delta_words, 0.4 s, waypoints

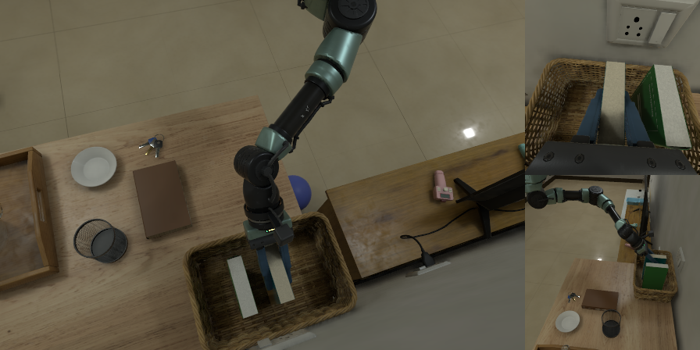R 82 672 46, 22 69 -69, -95 0 -30, 28. Camera 817, 7 93 36, 100 -8 0

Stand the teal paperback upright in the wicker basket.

R right 0 tipaway 0 open 20
